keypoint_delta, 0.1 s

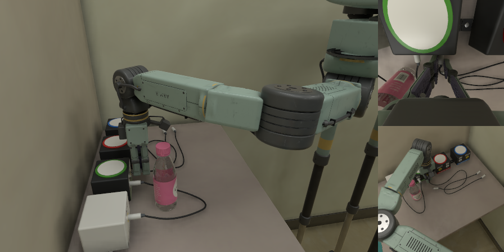R -137 411 593, 0 100 0, -17 0 99, 11. Base. Camera 464, 0 43 90, 100 1 0

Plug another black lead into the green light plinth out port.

R494500499496500510500500489 B500500500
